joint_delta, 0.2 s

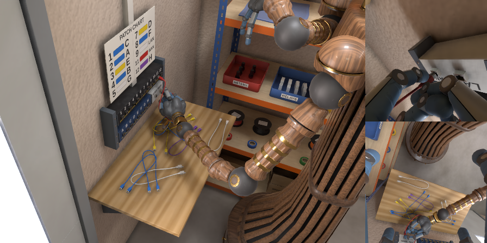R joints -73 103 59 137 -130 -112 -138, 355 -166 592, -19 15 -97, 43 90 5, 195, tips 0 -110 179, 109 0 179, 0 109 179, -109 0 179. L joints 48 32 -93 85 -10 12 -32, 771 -82 208, 65 -76 6, 74 61 -28, 0, tips 0 -20 149, 9 2 178, 0 24 108, -17 -5 180. Torso joints 492. Base. Camera 266 1226 1254, 22 -72 -66, -94 -34 5

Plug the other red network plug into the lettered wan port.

Rt500500500i500500500m500500500r500500500 L484550483472515552534500t500494492i492499496m500502505r508501496 B500500500
